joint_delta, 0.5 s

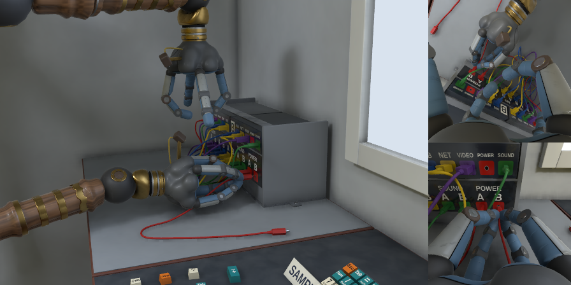R joints 95 -8 -124 93 -59 -19 -172, 759 121 865, 97 23 -8, 11 -70 -70, 1, tips 0 -13 178, 11 0 179, 0 8 178, -9 1 179. L joints -61 86 88 103 -87 -92 -35, 673 138 1018, 0 0 -100, -99 -13 0, 21, tips 0 21 163, 146 0 157, 0 -20 163, -146 0 157. Torso joints 337. Base. Camera 635 -922 1209, 7 97 -23, 100 -8 -3

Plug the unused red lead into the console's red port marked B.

R569491438484505508495499t500509495i485500491m500487492r515500491 L501500500499500500500501t500500500i500500500m500499500r500500500 B500500500
